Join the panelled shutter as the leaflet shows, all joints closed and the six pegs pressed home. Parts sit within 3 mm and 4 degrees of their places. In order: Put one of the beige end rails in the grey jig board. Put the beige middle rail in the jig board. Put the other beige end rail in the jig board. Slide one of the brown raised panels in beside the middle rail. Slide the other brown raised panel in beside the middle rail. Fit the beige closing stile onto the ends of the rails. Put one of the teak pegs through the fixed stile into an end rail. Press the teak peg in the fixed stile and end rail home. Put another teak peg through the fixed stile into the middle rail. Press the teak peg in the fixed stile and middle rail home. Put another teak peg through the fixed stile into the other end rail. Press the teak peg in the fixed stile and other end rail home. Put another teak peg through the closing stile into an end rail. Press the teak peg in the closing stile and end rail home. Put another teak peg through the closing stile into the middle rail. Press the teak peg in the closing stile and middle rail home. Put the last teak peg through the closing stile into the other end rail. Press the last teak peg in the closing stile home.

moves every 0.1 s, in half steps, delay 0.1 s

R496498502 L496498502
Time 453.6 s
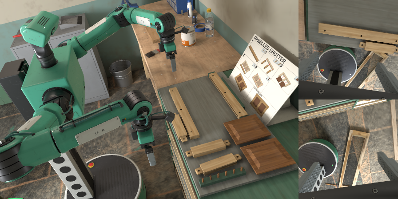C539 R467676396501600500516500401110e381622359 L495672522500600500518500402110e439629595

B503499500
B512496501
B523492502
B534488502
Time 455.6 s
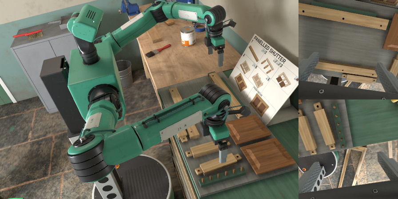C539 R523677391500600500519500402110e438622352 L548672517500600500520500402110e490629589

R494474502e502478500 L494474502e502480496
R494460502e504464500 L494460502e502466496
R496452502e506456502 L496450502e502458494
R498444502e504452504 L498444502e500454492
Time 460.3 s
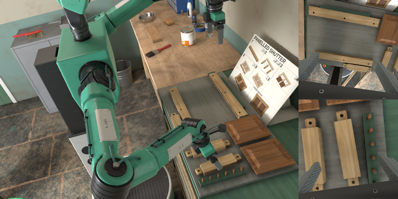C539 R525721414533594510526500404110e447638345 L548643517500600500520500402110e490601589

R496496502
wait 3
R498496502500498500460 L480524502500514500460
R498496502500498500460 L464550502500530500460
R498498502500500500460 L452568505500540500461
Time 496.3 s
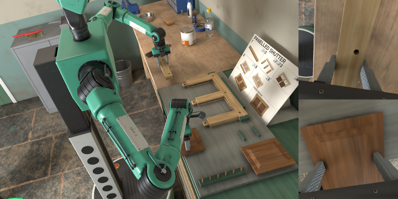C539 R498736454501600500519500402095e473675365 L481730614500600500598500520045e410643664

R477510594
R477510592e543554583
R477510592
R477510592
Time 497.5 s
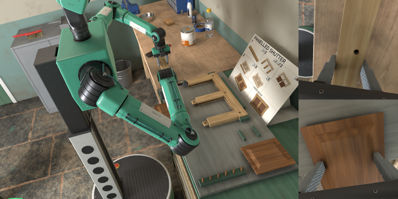C539 R487736513500600499519499402095e497699424 L481730615500600500598500520045e410643664

R481508588e513494588
R491508570e501502568
R505508552
R520510530
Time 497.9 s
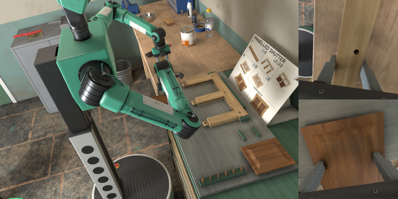C539 R484736531500600499519499402095e501697442 L481731615500600500598500520045e410643664

R528510516
R524510506
hold
hold
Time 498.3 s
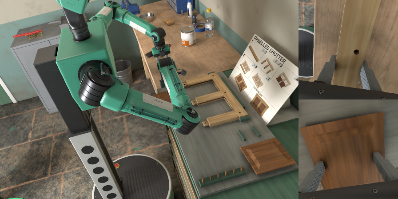C539 R488736536500600499519499402095e502696446 L481730615500600500598500520045e410643664

hold
R514510498
R528510500502498500500
R532510500
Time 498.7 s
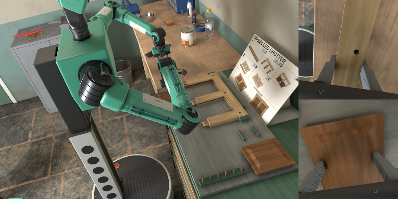C539 R489736536500600500519500402095e502696446 L481730615500600500598500520045e410643664

R534510500
R540510502
R548510505
R558510507
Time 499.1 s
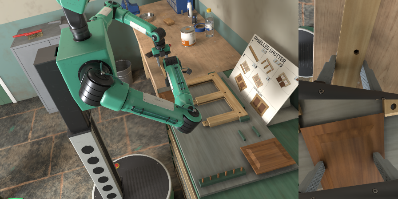C539 R496736537499600500520500402095e504694445 L481730615500600500598500520045e410643664

R568510509
R574510509e514478508
R574510511
R572510511
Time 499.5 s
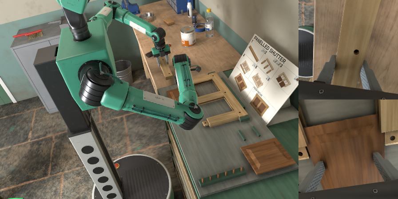C539 R509736540499600500520500402095e506690447 L481730615500600500598500520045e410643664

R570510509
R572510509
R574510509
R572510509
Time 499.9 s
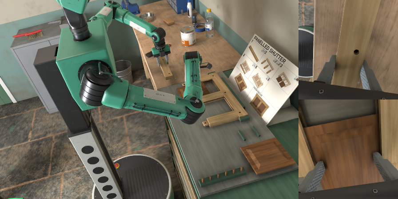C539 R525736543499600500520500402095e508686451 L481730615500600500598500520045e410643664

R572510509
R566510509
R554510505
R532510502
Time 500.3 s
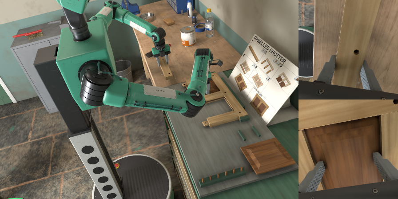C539 R538736545499600500520500402095e510682457 L481730615500600500598500520045e410643664

R518512498e502494504
hold
hold
R504480496
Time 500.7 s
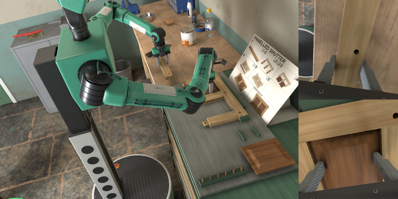C539 R543736546499600500520500402095e511680459 L481730615500600500598500520045e410643664

R504452492
R504436480
R504444462
R509464436
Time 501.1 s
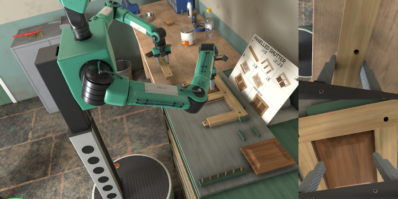C539 R544728544500600500520500402094e512677456 L481731615499600500598501520045e410643664

R515482416
R519492404e505496420
R521494400e503492414
R519494400
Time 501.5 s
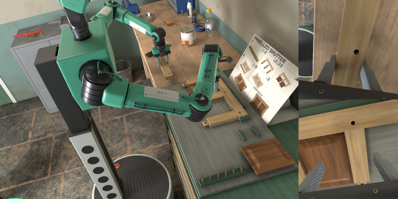C539 R547723528500600500520500402094e514676440 L481730615500600500598500520045e410643664

R519494400
R519492398
R519494398
R519496398
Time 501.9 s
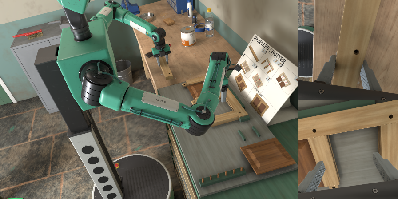C539 R552721506500600500520500402094e512675421 L481730615500600500598500520045e410643664

R519494400e483484426
R519494400
R521494400
R519494398
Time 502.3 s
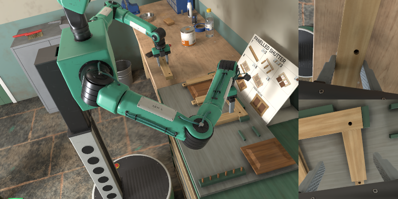C539 R556720484500600500520500402094e508672404 L481731615500600500598500520045e409643664

R519492400
R519494400
R519496400
R519494400e473478450
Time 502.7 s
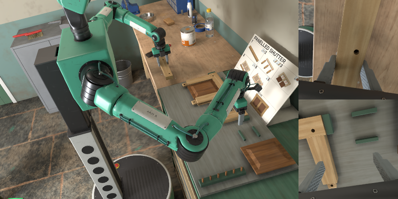C539 R561719462500600500520500402094e501669390 L481730615500600500598500520045e409643664

R519494400e473476452
R519492400e473476456
R519494400
R519494400500502500500
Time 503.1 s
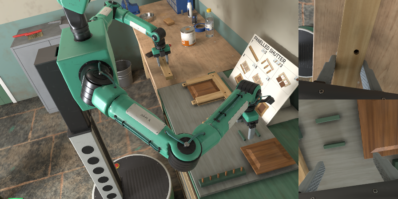C539 R565718440500600500520500402094e495664379 L481730615500600500598500520045e410643664

R517494402
R515494420
R511496442
R506496468
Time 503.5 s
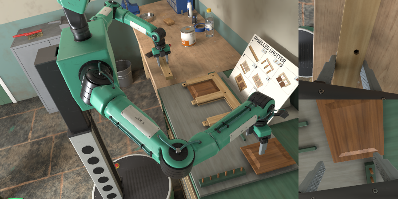C539 R569717420500600501519501402094e489661372 L481730615500600500598500520045e410643664

hold
hold
hold
hold
